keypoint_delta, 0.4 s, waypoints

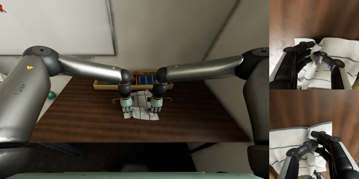R 137 569 347, 0 100 -1, 0 -1 -100, 0, tips 0 -3 142, 23 1 144, 0 13 148, -23 1 143. L -56 583 360, 0 100 0, -15 0 99, 2, tips 0 7 141, 23 -8 144, 0 -13 145, -23 -8 144. Base. Head 0 46. Camera 616, 0 72 69, 100 0 0

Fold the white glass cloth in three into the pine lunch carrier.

R502462503500499508500501508t500510495i500500500m500486495r500500501 L500463500502499502500499510t500493497i500502499m500508498r500503500 B500500500
